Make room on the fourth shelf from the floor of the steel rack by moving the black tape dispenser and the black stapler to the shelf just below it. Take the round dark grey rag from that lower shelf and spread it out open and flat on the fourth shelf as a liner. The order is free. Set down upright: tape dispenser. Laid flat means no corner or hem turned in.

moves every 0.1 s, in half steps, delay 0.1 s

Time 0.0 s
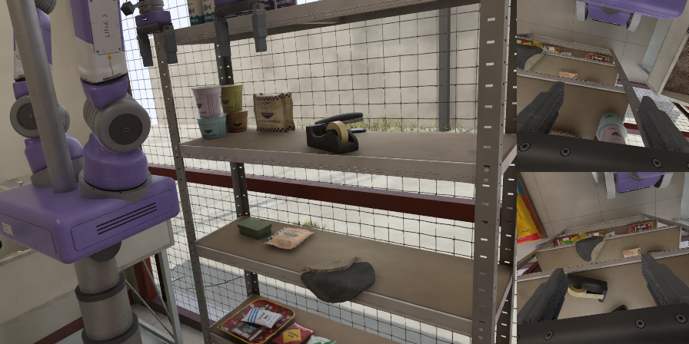C515 R495495490500600500421500562094e437443443 L436495545500600500421500562094e361441540

hold
R500504500 L500504500
R500512500e500512500 L500512500e500512500
R500522500e500524500 L500522500e500524500
R500534500e500536500 L500534500e500536500
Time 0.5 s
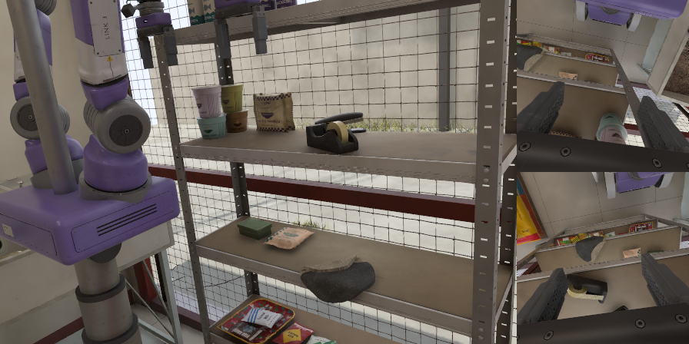C515 R495497490500600500421500562094e437444443 L435497545500600500421500562094e361442540

R500542500e500540500 L500542500e500540500
R500552500e500542500 L500552500e500542500
R500550500e500542500 L500550500e500542500
R500544500e500542500 L500544500e500542500
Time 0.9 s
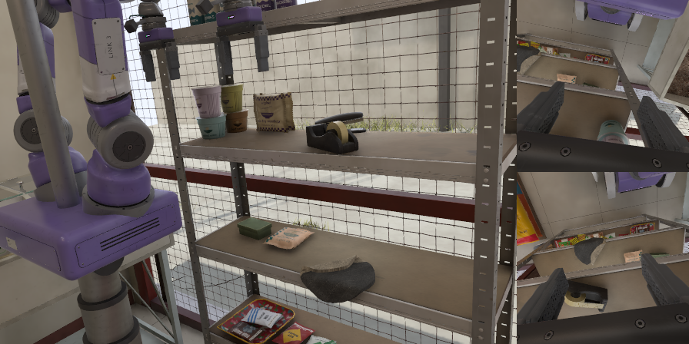C515 R495507490500600500421500562094e437452443 L436507545500600500421500562094e361450540

R500540500e500542500 L500540500e500542500
R500540500e500542500 L500540500e500542500
R500542500e500542500 L500542500e500542500
R500542500e500542500 L500544500e500542500
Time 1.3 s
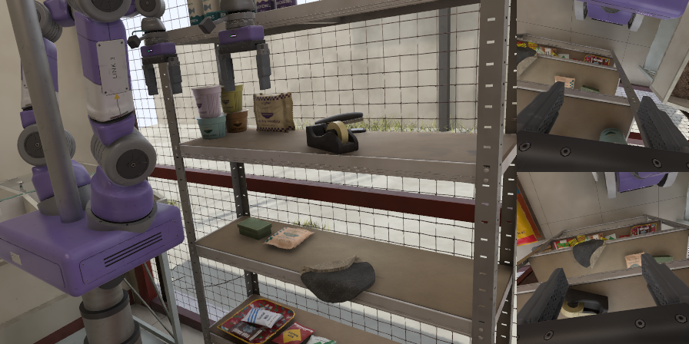C515 R495516490500600500421500562094e437462443 L436516545500600500421500562094e361460540

R500540500e500542500 L500540500e500542500
R500540500e500542500 L500540500e500542500
R500540500e500542500 L500540500e500542500
R500544500e500542500 L500544500e500542500
